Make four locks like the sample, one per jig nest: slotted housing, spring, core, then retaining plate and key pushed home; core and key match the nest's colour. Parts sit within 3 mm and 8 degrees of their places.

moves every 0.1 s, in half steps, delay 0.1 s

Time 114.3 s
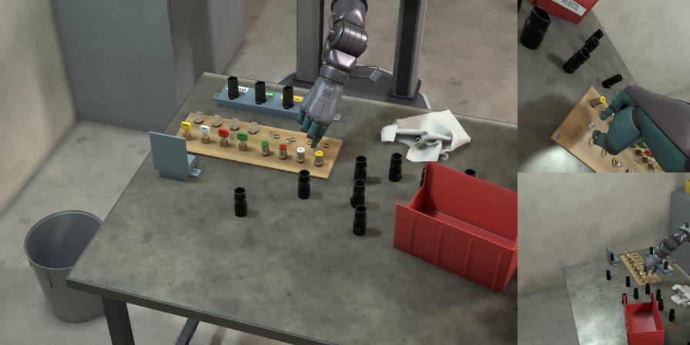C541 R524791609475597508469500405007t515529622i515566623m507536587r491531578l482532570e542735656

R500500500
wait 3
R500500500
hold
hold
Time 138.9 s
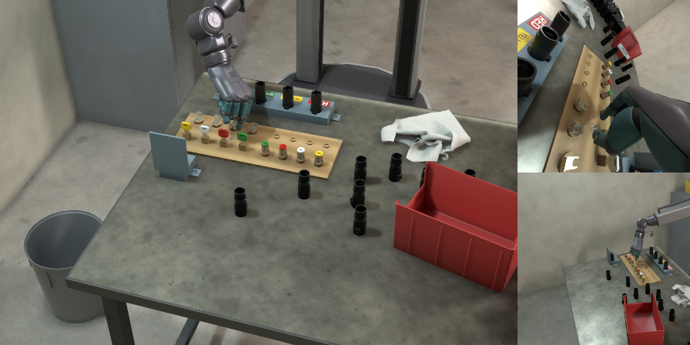C541 R476790621484597481577500437006t515529621i516566622m506536587r491531578l482532570e472735666

hold
R500500500
hold
R500502500
R500510498
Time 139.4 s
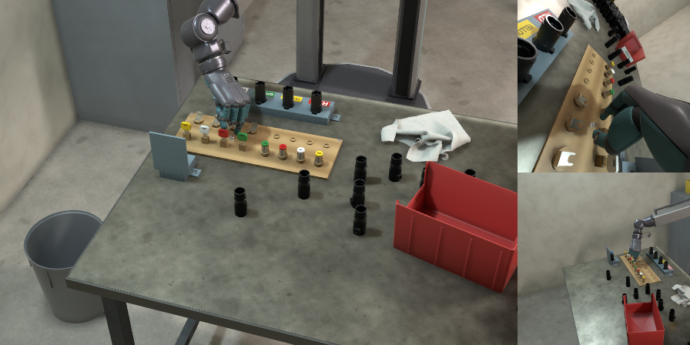C541 R475791620484597480579500439006t515529621i516566622m506536587r491531578l482532570e471736665

R500518498
R500520498
R498518498
hold
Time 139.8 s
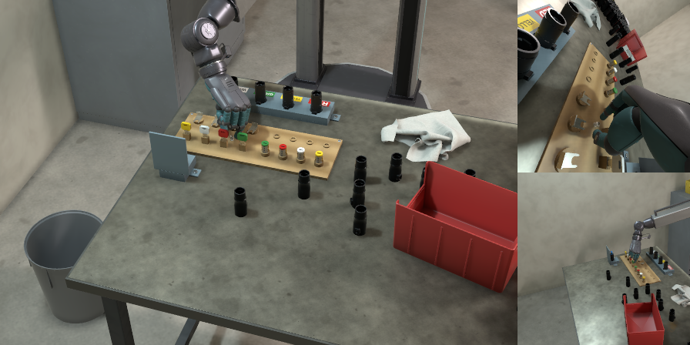C541 R475794620484597480579500439006t515529621i516566622m506536587r491531578l482532570e471739665

R500504500
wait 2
Rt500501501i499504501
Rt500504500i499501500
Rt500505500i500499500
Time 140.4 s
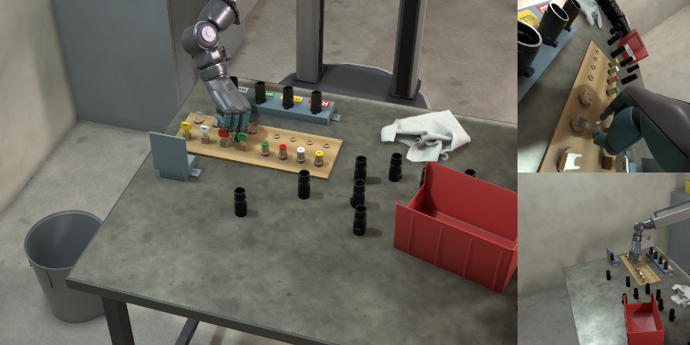C541 R475795620484597480579500439007t515530622i515568623m506536587r491531578l482532570e471739665

Rt500505500i501496500
Rt500504500i500498500
Rt500503500i500498500
Rt500503500i500497499
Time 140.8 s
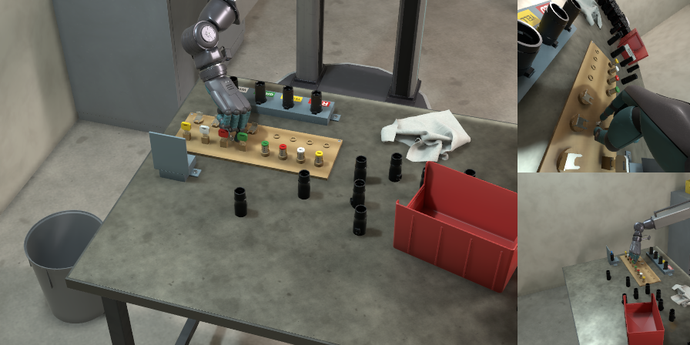C541 R475795620484597480579500439000t515535622i515565623m506536587r491531578l482532570e471739665

Rt500503500i501496499
Rt500503500i500498500
Rt500504500i500503501
hold
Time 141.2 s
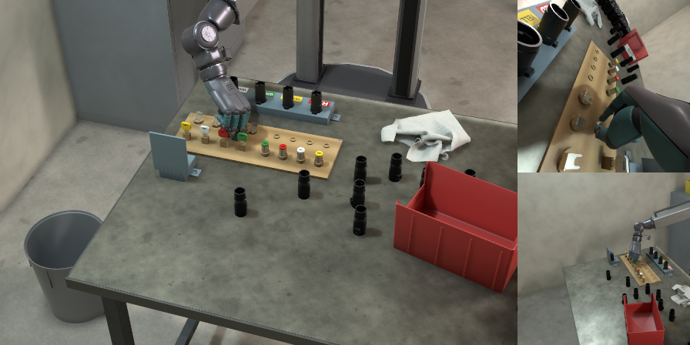C541 R475795620484597480579500439000t515538622i516562622m506536587r491531578l482532570e471739665

Rt500504500i500499500
Rt499505499i500496499
Rt499504499i500495499
hold
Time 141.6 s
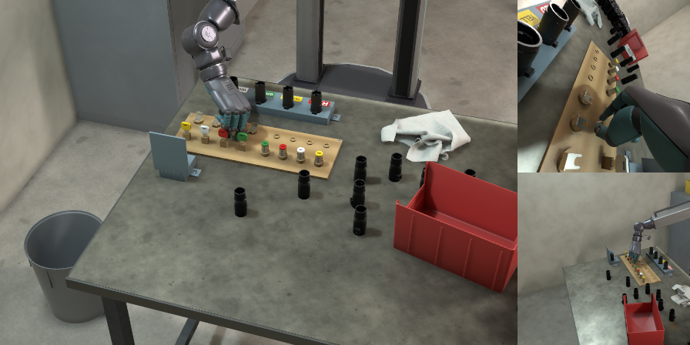C541 R475795620484597480579500439000t515540623i516562622m506537587r491531578l482532570e471739665

Rt500504498i500499500m500499499
Rt500506497i500497500m500498496r500499496l501499497
hold
Rt500507498i500495499m500498496r500499496l502499496
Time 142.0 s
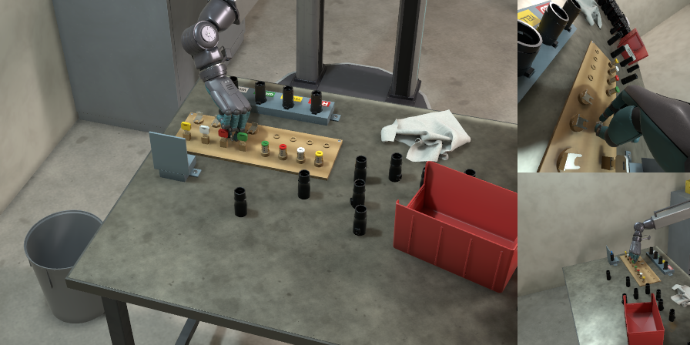C541 R475795620484597480579500439000t515541622i516562622m506536586r491531576l482532568e471739665

Rt500506498i500496499m500498496r500499496l502500496
Rt500505499i500497500m500498496r500499496l501500497
R498498500m501498496r500499496
R498484500m501498496r500500497
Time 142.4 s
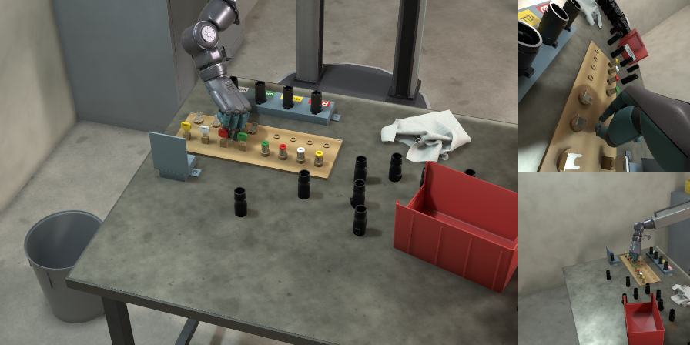C541 R475795620484597480579500439000t515541622i516561622m506536584r491529572l483531563e471739665

R500470504m501498496
R501466524t500506498m500498496
R498468548l500500501
R500468572i500498500m500499497l500500502
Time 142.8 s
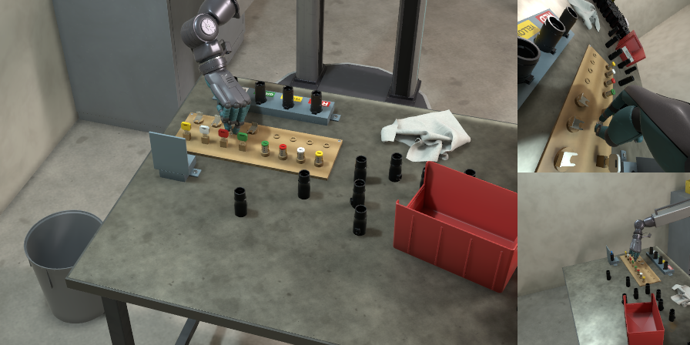C541 R475789623484597480579500438000t516540622i516561622m506535583r492530571l483531563e471734670

R500464588t500505499r500501500
R501460594
R499460594m500499499
R499464592t500505498l501501502
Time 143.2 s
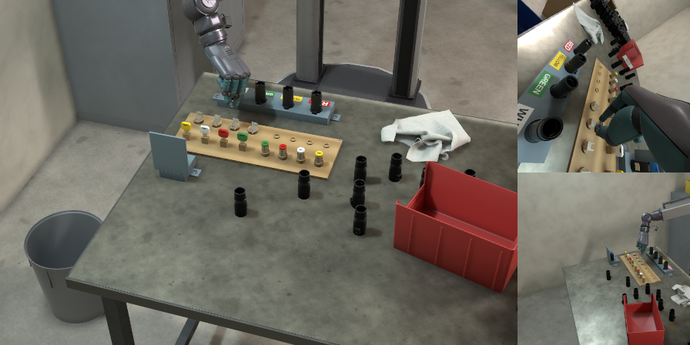C541 R475781642484597480579500438000t516540623i516561622m506535582r492530572l482531564e472726689

R498472588
R499496564r500499500
R500518536
R499518514
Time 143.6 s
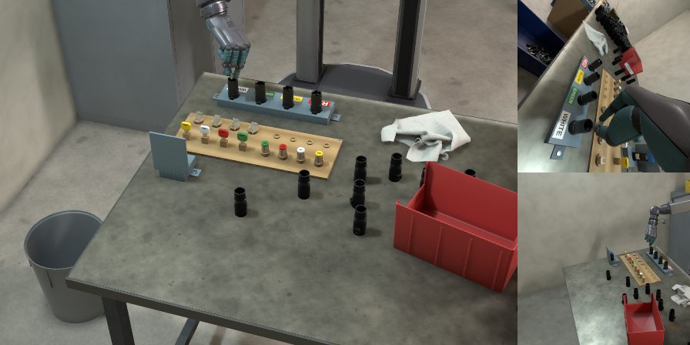C541 R475778658484597480579500439000t516541622i516561622m506535582r492530573l483531565e473724702

R498506504
hold
hold
Rt499503499i500499500
Rt500501500m500500499r500500499
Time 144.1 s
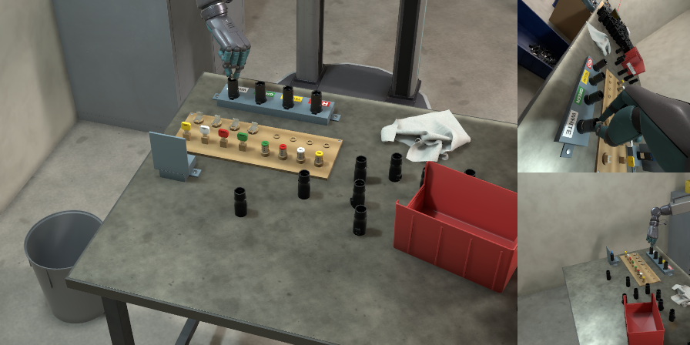C541 R475779659484597480579500439000t516541622i516561622m506535582r492530573l483531565e473725703

Rt500499500i500501500m500500501r500501500l500500499
Rm500500501r500499500l500500499
Ri500501500m500499500r500499500l500500501
Rt500499499i500502500m500500499r500499500l500500501
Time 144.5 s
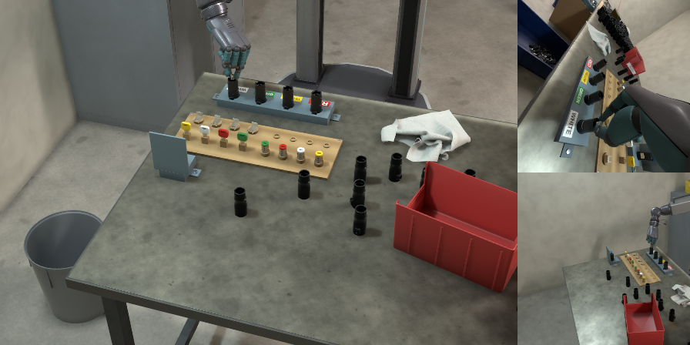C541 R475779659484597480579500439000t516539623i516562622m506535582r492530573l482531564e473725703

Rt500497500i499503501
Rt500494500m500501502r500501501l500500502
Rt500494500m500501504r500501502l500501502
Rt499496500i500499500m500501504r500501502l500501502
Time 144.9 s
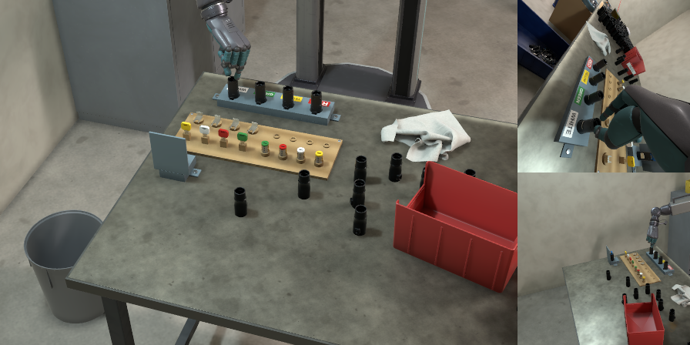C541 R475779659484597480579500439000t516535622i515565623m506535582r492530574l482531566e473725703

Rm500501503r499501503l500501502
Ri500498500l500501502
hold
Rm500500501l500500502
Rl500500501
R502498496t500499500i500501500l500500501
R507482482498510500500t500495500i499505501l500500501
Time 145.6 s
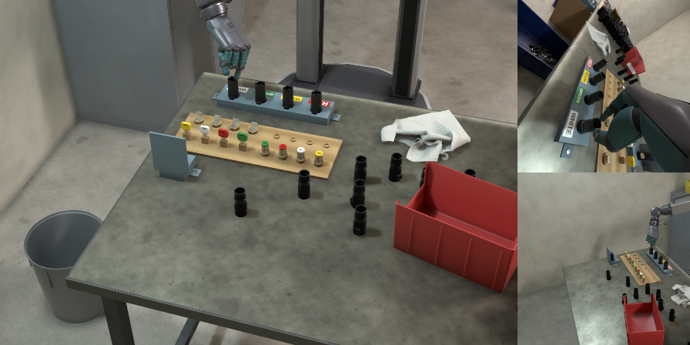C541 R475779659484597480579500439002t515532622i516563622m506536587r491531578l482532569e473725703

R516470461498522502500t500494500i499506501
R527482433496542504500
R535504408496558504500i500502500
R539518396496568506500l501500501
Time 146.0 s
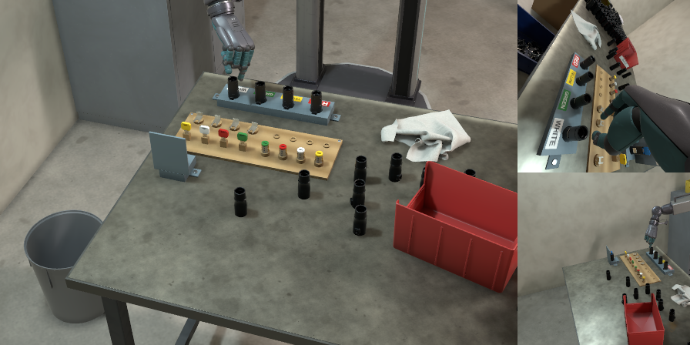C541 R479776649479596483563500422011t515527622i515569623m506536587r491531578l482532570e485722695

R539522394496568508500
R539522394496568508500
R539522392496568508500l500500501
R541520392496566508500
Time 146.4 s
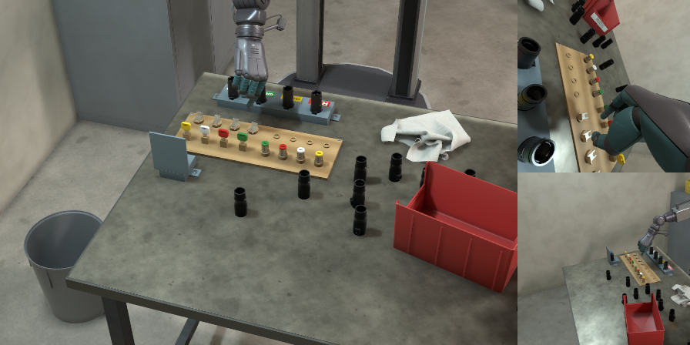C541 R487780627468595497517502401011t515526622i515569623m506536587r491531578l482532570e506727675

R539520394496564508500
R530524414498554508500
R519524439498538508500
R510516469498520504500
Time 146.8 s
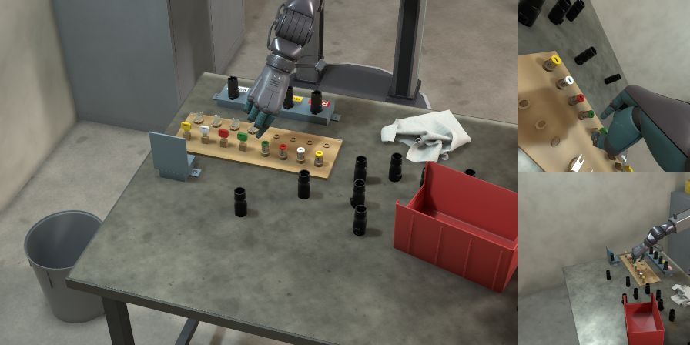C541 R494785608465593510474501403011t515526622i515569623m506536587r491531578l482532570e521732652

R501506490500506502500
hold
hold
R500516504t500503500
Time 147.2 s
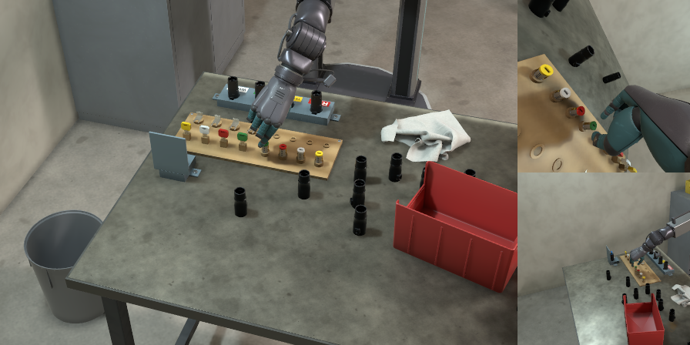C541 R495786605464593512469500405011t515526622i515569623m506536587r491531578l482532570e522733651

R502530506t500506500i500497500
R502522504
R500506500t500506500i500496500
Rt500505500i501496500
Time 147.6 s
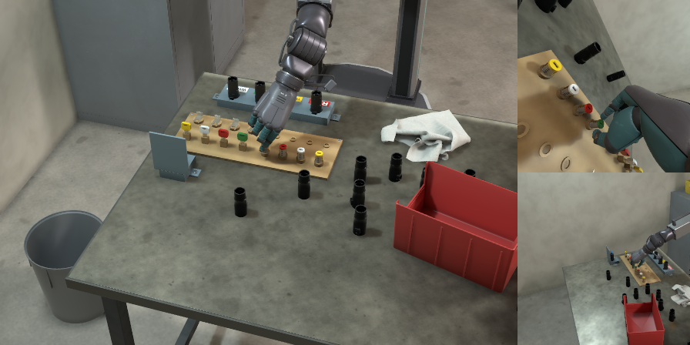C541 R495790606464593512469500405005t515531622i515566623m506536587r491531578l482532570e523736651

R498500500t500505499i501495499
Rt500504499i501495499
Rt500502499i500499500
Rt501506498i501495499m500499498r500500498l501500499
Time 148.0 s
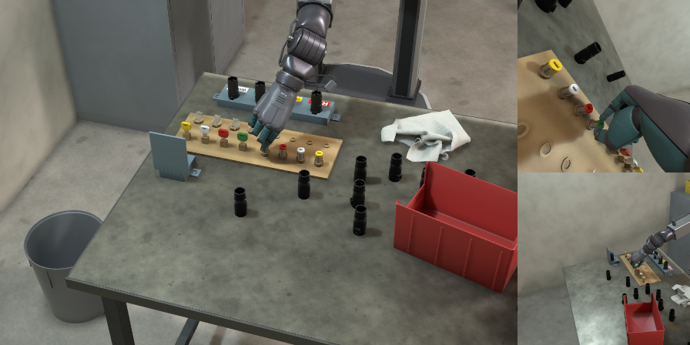C541 R495790606464593512469500405000t515535622i516563622m506536587r491531578l482532570e523736651

Rt501511496i501490498m500498496r501499496l502499496
Rt501511496i501487497m500498496
Rm500498496r500499496l502499496
Rt501511496i502488497m500498496r500499496l501499496
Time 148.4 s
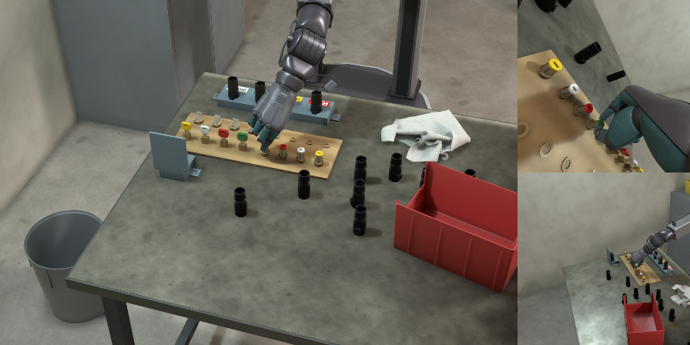C541 R495790606464593512469500405000t515536622i516562622m506534583r492530575l483531567e523736651

Rm500498496r500499496l501499496
Rm501499496r500499496l501499496
R498498500m501499496r500499496l501500497
R498478500m500499496r500499496l501500497
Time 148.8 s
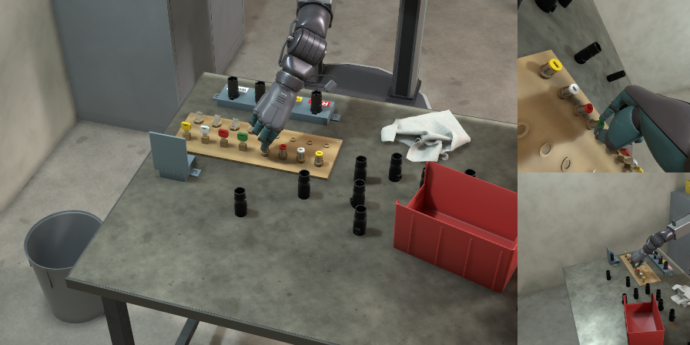C541 R495790606464593512469500405000t515536622i516562622m507532579r492529571l484530562e523736651

R498456502m500499496r500499496
R497456526
R497468556m500500497r500500496l500501499
R496470580
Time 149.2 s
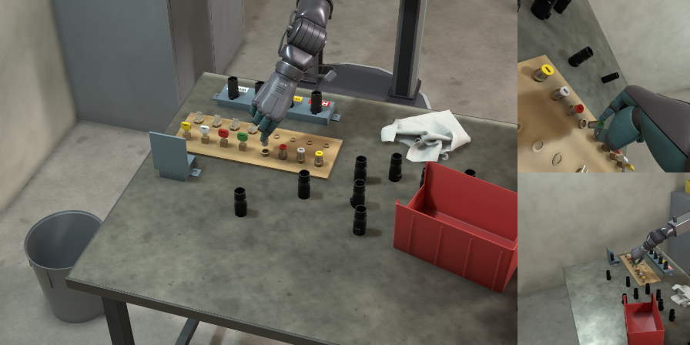C541 R495783610464593512469500405000t515536622i516562622m507532574r492528568l484530559e522729657

R493468596m500500497l500501499
R491466605
R493466604m500501498r500500497
R493466604
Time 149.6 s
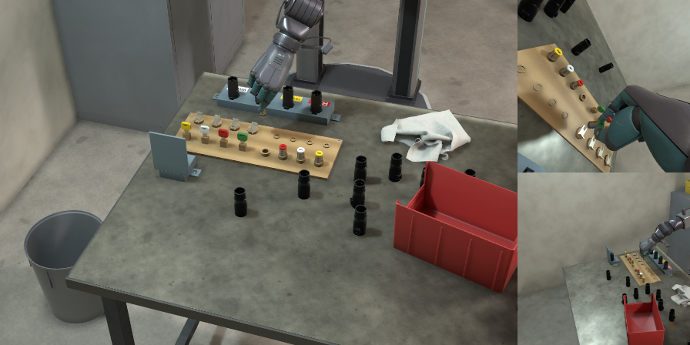C541 R494776631464593511470500405000t515536622i516562622m507532571r492528566l483531557e522722679

R493470604
R494490586
R495510562
R496514534
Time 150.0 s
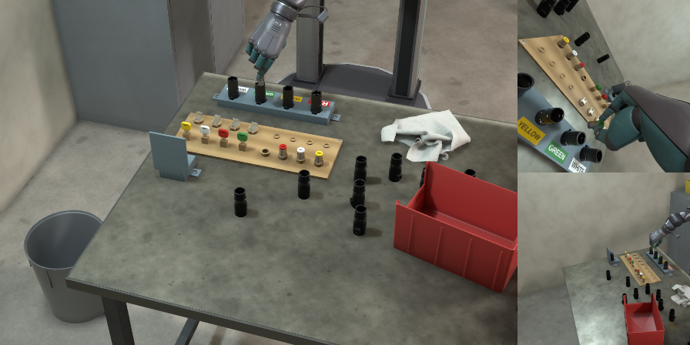C541 R493772651464593511470500405000t515536622i516562622m507533571r492528565l483531557e522720697

hold
R498502500
hold
hold
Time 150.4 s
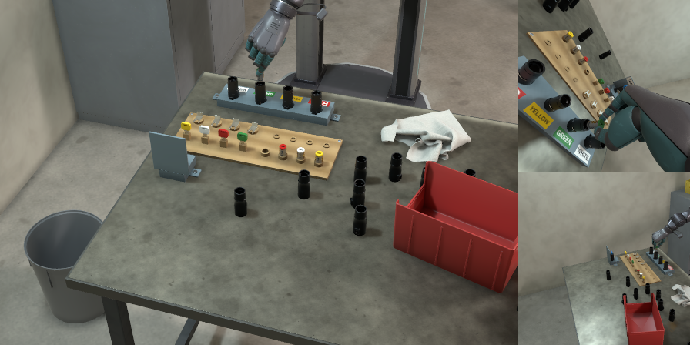C541 R493773654464593512469500405000t515536622i516562622m507533571r492528565l483531557e522720698

hold
hold
R500506498498500504500
R500510498496498504500
R500512500
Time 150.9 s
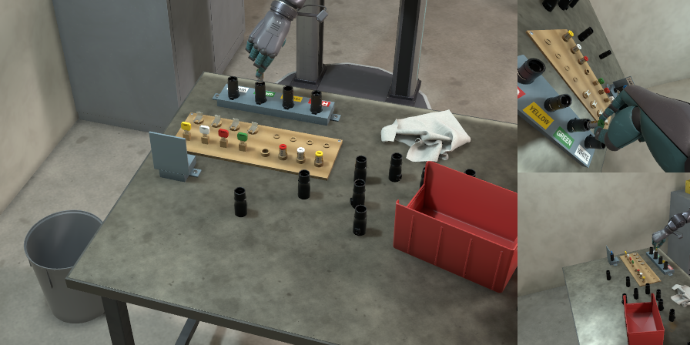C541 R493774653462592511470499405000t515536622i516562622m507533571r492528565l483531557e523722699

R498512500
R498512500
R498512500
R498512500
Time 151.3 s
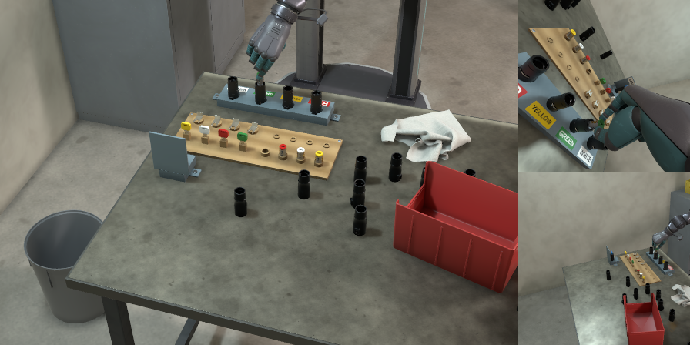C541 R493777654462592510470498405000t515536622i516562622m507533571r492528565l483531557e523724699

R498512498t502512496m500500499
R498512498
R500510500
R500506500
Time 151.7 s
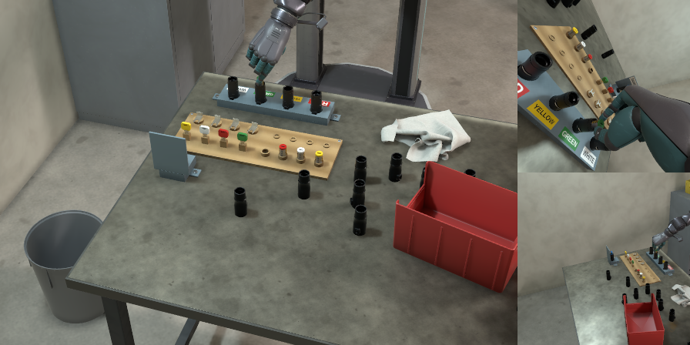C541 R493779653462592510470498405000t515536622i516562622m507533570r492528565l483531557e523726699

hold
R498502500
hold
Rt502509497i501491498
Rt500504499i500497499r500500499
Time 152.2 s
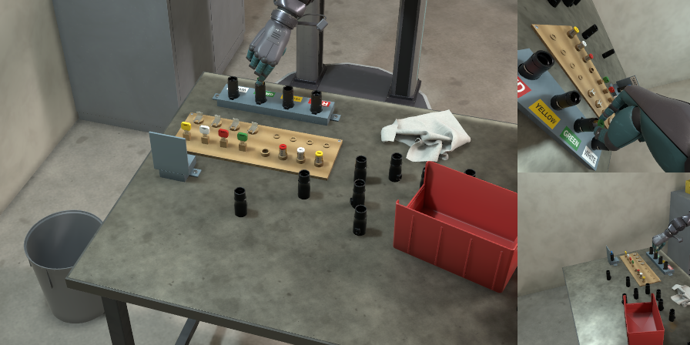C541 R493780654462592510470498405000t515536622i516562622m507533570r492528565l483531557e523726699

R498500498500498502500t500499500i500501500r500500499
Rr499500500
R500500500500502500500t500499500r499500500
Rt500499500i500501500r500500499
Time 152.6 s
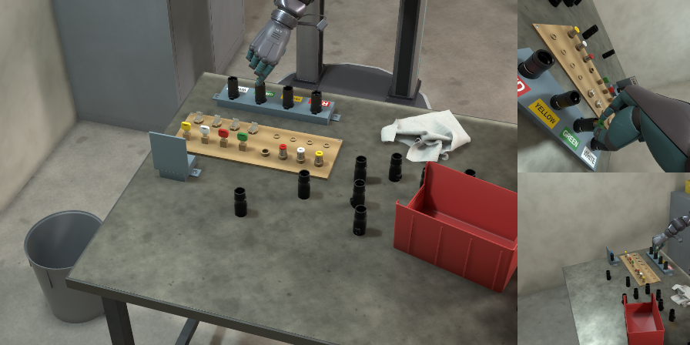C541 R492779653461592510471498404000t515534622i516564622m507533570r492528565l483531557e523726699

Rt500497499i500503500r500500499
Rt500493499i500506500m500500503r500500503l500500502
Rt500493500i499506501m500501510r500500505l499500508
Rm500501507r499502508l499500506
